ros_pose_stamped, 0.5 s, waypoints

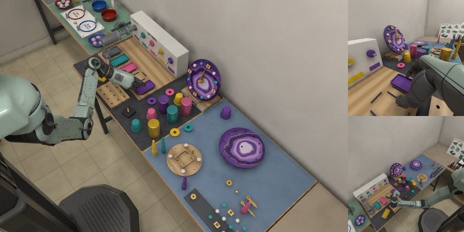R 624 306 59, 62 7 -78, 23 -97 10, 43, tips 20 13 149, 20 99 150, 8 52 89, -13 48 80. Base. Camera 134 -613 1210, 36 44 -82, 78 -62 1
pose: {position: {x: 0.6242, y: 0.3064, z: 0.0591}, orientation: {x: 0.936, y: 0.125, z: 0.330, w: 0.008}}
gripper: {position: 0.0435}
thumb: {thumb_x: 0.0197, thumb_y: 0.0132, thumb_z: 0.1487}
index: {index_x: 0.0197, index_y: 0.0995, index_z: 0.1499}
middle: {middle_x: 0.0081, middle_y: 0.0521, middle_z: 0.0893}
ring: {ring_x: -0.0133, ring_y: 0.0484, ring_z: 0.0797}
base: {forward: 0.0000, left: 0.0000, turn_left: 0.000}

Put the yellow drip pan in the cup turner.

pose: {position: {x: 0.5965, y: 0.3633, z: 0.0641}, orientation: {x: 0.900, y: 0.376, z: 0.220, w: 0.013}}
gripper: {position: 0.0444}
thumb: {thumb_x: 0.0199, thumb_y: 0.0124, thumb_z: 0.1487}
index: {index_x: 0.0196, index_y: 0.0999, index_z: 0.1499}
middle: {middle_x: 0.0081, middle_y: 0.0522, middle_z: 0.0895}
ring: {ring_x: -0.0133, ring_y: 0.0484, ring_z: 0.0799}
